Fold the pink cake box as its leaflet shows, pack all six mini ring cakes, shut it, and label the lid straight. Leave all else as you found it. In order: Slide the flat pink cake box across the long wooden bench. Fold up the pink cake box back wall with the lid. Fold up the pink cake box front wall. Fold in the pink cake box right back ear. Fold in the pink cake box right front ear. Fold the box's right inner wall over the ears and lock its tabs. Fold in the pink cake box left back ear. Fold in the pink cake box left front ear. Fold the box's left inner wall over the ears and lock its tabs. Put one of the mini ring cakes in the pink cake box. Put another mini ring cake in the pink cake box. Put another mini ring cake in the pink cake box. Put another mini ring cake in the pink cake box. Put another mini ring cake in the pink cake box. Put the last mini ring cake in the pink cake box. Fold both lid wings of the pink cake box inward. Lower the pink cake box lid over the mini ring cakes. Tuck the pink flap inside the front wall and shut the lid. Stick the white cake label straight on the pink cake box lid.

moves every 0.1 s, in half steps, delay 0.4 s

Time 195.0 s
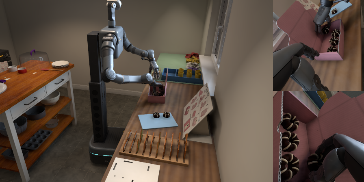C526 R554712660530593481576488564044t517513623i526575624m506574624r487541559e446647613 L544689729500600500452500588096t516513622i529395624m506393625r487460567e480642822

R498502500
hold
hold
hold
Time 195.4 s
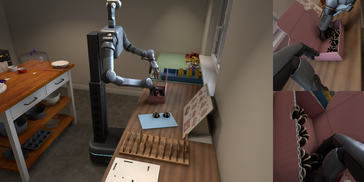C526 R554719660531593481576488563044t516514623i526575624m506574624r487541559e446649616 L544689729500600500453500588096t516513622i529395624m506393625r487460567e480642822

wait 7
Rt501504500i500498500m500499500
Rt500501500i500499500
Rt500499500i500501500m500501500
Rt500498500i500501500m500501500
Rt500497500i500502500m500502500
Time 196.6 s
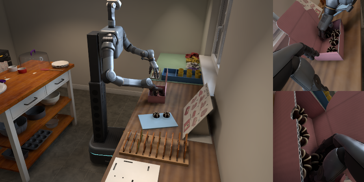C526 R554719660531593481576488563044t516514623i526575624m506574625r487541559e445649616 L544689729500600500452500588096t516513622i529395624m506393625r487460567e480642822

Rt500497500i500503500m500503500
Rt501494500i501507500m500508500r500500502
Rt501493500m500509499r500499504
Rt502493500m500509499r500499505
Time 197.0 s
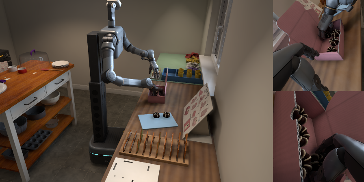C526 R554719660531593481576488563046t516513623i526576625m506575625r487541559e445649616 L544689729500600500453500588096t516513622i529395624m506393625r487460567e480642822

Rm500507499r500499505
Rt503496500m500505500
Rr500500502
Rm500503501r500500501
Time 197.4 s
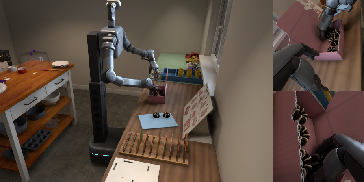C526 R554719660531593481576488563056t515509623i527583625m506581624r487541562e445649616 L544689729500600500453500588096t516513622i529395624m506393625r487460567e480642822

R500500498t502497501r500500501
R500492498m500502501
R500462500t501501500m500499500
R500428500t500509500i500497500m500497500
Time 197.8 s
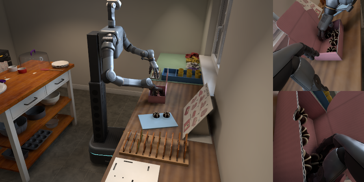C526 R554719660531593481576488563060t516507623i527583625m506585624r487540566e445649615 L544689729500600500453500588096t516513622i529395624m506393625r487460567e480642822

R494410501t500521499i499492500m500491499r500500498
R483410494t500523497i499490499m500490498r500500497
R464434466t500510499i500497500m500496499r500500498
R450462436t499488501i501509501m500508501r500500501
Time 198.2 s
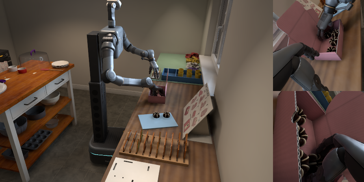C526 R553713660531593481576488563062t518506624i527583625m506586625r487540567e445646612 L544689729500600500453500588096t516513622i529395624m506393625r487460567e480642822

R444484418500504500500t499476502i502516501m500514502r500500502
R448496411502508500500t499478501i501514500m500512501r500500502
R459500413504518501500
R474500423503530503500
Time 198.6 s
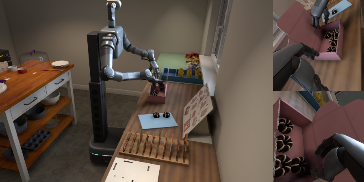C526 R548697655531593481576488563034t518526622i526576624m506578623r487540564e438634602 L544689729500600500452500588096t516513622i529395624m506393625r487460567e480642822

R485500435503534503500
R492500445506536501500
R497502450506536501500e480520518
R500502453503536503500e488524518
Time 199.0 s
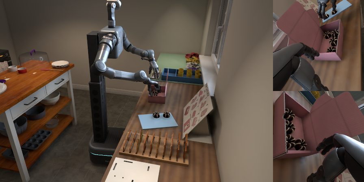C526 R538696636528594480583487555073t517502624i528591625m506591625r487540566e426626599 L544689729500600500453500588096t516513622i529395624m506393625r487460567e480642822

R501500457505536503500
R503500460505536503500
R503500460504536501500
R502500462504536501500
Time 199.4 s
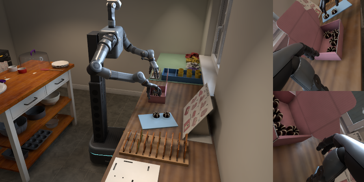C526 R536696624521595478594487530074t517501624i528592625m506592625r487540566e421630603 L544689729500600500453500588096t516513622i529395624m506393625r487460567e480642822

R502500462505536503500
R503500460505536503500
R503500458506536501500
R503502460506536501500
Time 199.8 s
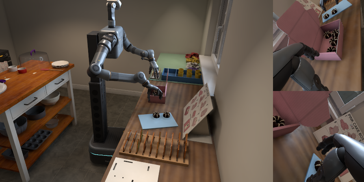C526 R537696614513597477599488503074t517501624i528592625m506592625r487540566e420636608 L544689729500600500452500588096t516513622i529395624m506393625r487460567e480642822

R503500458503536503500
R503500460503534503500
R503500460506534501500
R501500459506536501500
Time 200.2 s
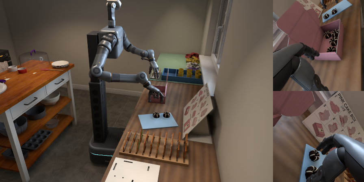C526 R537696605504598480596490475074t517501624i528592625m506592625r487540566e423642612 L544689729500600500452500588096t516513622i529395624m506393625r487460567e480642822

R501500457505536503500
R500500461503532503500
R500500480502518500500
R501500494500506500500
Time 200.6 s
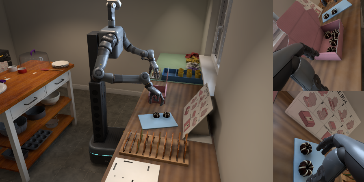C526 R538696596498599484586494450074t517501624i528592625m506592625r487540566e428646614 L544689729500600500453500588096t516513622i529395624m506393625r487460567e480642822

hold
hold
hold
hold
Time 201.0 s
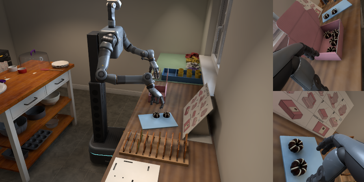C526 R538696590494599488575497434074t517501624i528592625m506592625r487540566e432648616 L544689729500600500453500588096t516513622i529395624m506393625r487460567e480642822

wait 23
R506536501e505504503
R509570504t500501500i500498500m500498500e514512511
R509576504i500499500m500499500
R507566504t500504500i500497500m500497499r500500498
